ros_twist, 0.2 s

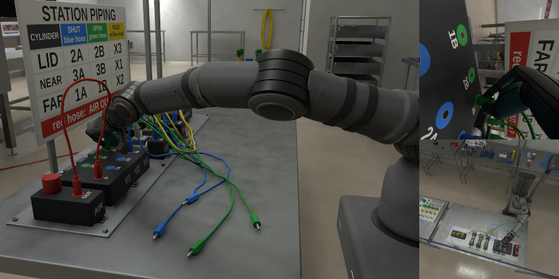R 709 -173 65, 9 -65 -76, 99 -1 13, 0, tips 6 32 103, 13 50 107, 6 38 53. Base. Camera 298 604 357, 19 -93 -31, -98 -20 0

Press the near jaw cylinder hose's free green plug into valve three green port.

twist: {linear: {x: 0.018, y: 0.014, z: 0.051}, angular: {x: 0.00, y: 0.00, z: 0.00}}
gripper: {position: 0.000}
thumb: {thumb_x: 0.000, thumb_y: 0.000, thumb_z: 0.000}
index: {index_x: 0.000, index_y: 0.000, index_z: 0.000}
middle: {middle_x: 0.000, middle_y: 0.000, middle_z: 0.000}
cmd_vel: {linear: {x: 0.000, y: 0.000}, angular: {z: 0.00}}
